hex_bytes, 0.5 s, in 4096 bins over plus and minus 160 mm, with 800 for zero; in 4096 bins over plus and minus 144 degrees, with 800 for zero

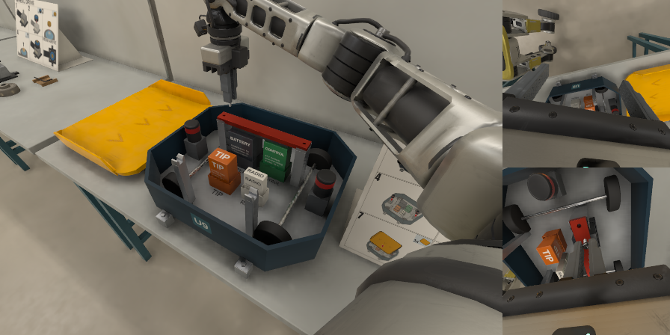R -52 273 523, 1 100 -1, 52 0 85, 10. L -308 82 128, 0 100 0, -53 0 85, 110. Base. Head -32 45. Camera 487, 0 71 71, 100 0 0

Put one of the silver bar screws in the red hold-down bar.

8BB7B18968018037FDFF0800800800800800800000800800800800800
